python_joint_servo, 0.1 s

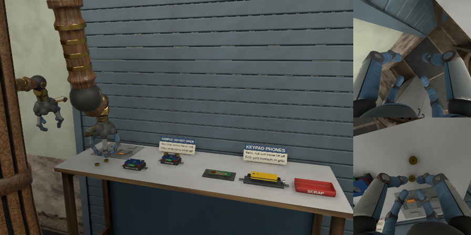R joints -9 8 -43 78 4 -77 -5, 450 138 57, 9 7 -99, 55 83 11, 39, tips 0 -29 179, 30 0 179, 0 30 179, -30 0 179. L joints -9 -33 32 118 2 -66 98, 349 534 169, 30 34 -89, 43 -88 -19, 80, tips 0 50 179, 50 0 179, 0 -49 179, -50 0 178. Torso joints 705. Base. Camera -328 -1056 571, 73 65 -23, 66 -75 0
right.servo_j([-0.163, 0.138, -0.746, 1.362, 0.071, -1.349, -0.081])
right.gripper.move(0.039)
right.move_thumb(0.000, -0.029, 0.179)
right.move_index(0.030, 0.000, 0.179)
right.move_middle(0.000, 0.030, 0.179)
right.move_ring(-0.030, 0.000, 0.179)
left.servo_j([-0.161, -0.571, 0.552, 2.058, 0.039, -1.155, 1.716])
left.gripper.move(0.080)
left.move_thumb(0.000, 0.050, 0.179)
left.move_index(0.050, 0.000, 0.179)
left.move_middle(0.000, -0.049, 0.179)
left.move_ring(-0.050, 0.000, 0.178)
torso.move(0.705)
base.move(0.000, 0.000, 0.000)

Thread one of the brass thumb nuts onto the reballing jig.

right.servo_j([-0.220, 0.222, -0.756, 1.238, 0.143, -1.372, -0.039])
right.gripper.move(0.040)
left.servo_j([-0.160, -0.572, 0.552, 2.059, 0.041, -1.154, 1.716])
left.move_index(0.051, 0.000, 0.179)
left.move_middle(0.000, -0.050, 0.179)
left.move_ring(-0.049, 0.000, 0.179)
